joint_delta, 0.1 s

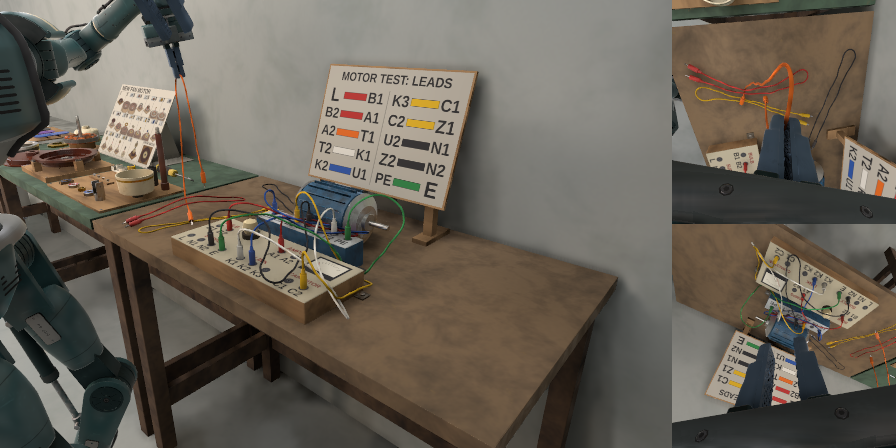R joints 124 58 -84 109 113 -87 -25, 426 -194 469, 35 34 -87, -93 19 -31, 20. L joints 91 96 -57 120 98 -115 -42, 300 451 367, 15 11 -98, 90 39 18, 3. Torso joints 453. Base. Camera 556 -858 456, 11 92 -37, 99 -11 0

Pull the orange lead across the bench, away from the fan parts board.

R499502498504499503501500 L334498674490514501502497 T503 B500500500
